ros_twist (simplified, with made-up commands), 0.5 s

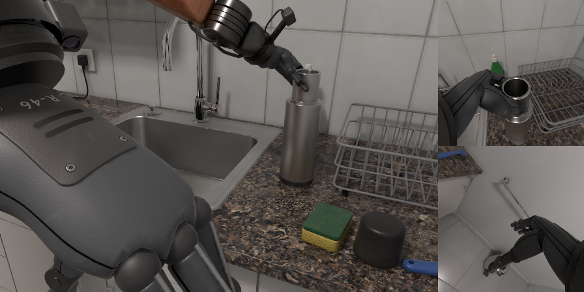R 523 79 262, 0 0 -100, 100 0 0, 81, tips 13 -10 103, 18 89 104, 3 90 105, -11 90 102. L 469 719 230, 70 13 -70, 17 -98 -1, 48, tips 13 -9 105, 17 -69 105, 2 -70 105, -11 -66 102. Camera 602 -11 405, -37 83 -41, 91 41 1

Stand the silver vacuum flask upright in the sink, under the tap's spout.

right_twist: {linear: {x: 0.000, y: 0.000, z: 0.000}, angular: {x: 0.00, y: 0.00, z: 0.00}}
right_gripper: {position: 0.081}
right_thumb: {thumb_x: 0.000, thumb_y: 0.000, thumb_z: 0.000}
right_index: {index_x: 0.000, index_y: 0.000, index_z: 0.000}
right_middle: {middle_x: 0.000, middle_y: 0.000, middle_z: 0.000}
right_ring: {ring_x: 0.000, ring_y: 0.000, ring_z: 0.000}
left_twist: {linear: {x: -0.087, y: -0.013, z: 0.089}, angular: {x: 0.00, y: 0.00, z: 0.16}}
left_gripper: {position: 0.033}
left_thumb: {thumb_x: 0.000, thumb_y: 0.000, thumb_z: 0.000}
left_index: {index_x: 0.000, index_y: 0.000, index_z: 0.000}
left_middle: {middle_x: 0.000, middle_y: 0.000, middle_z: 0.000}
left_ring: {ring_x: 0.000, ring_y: 0.000, ring_z: 0.000}
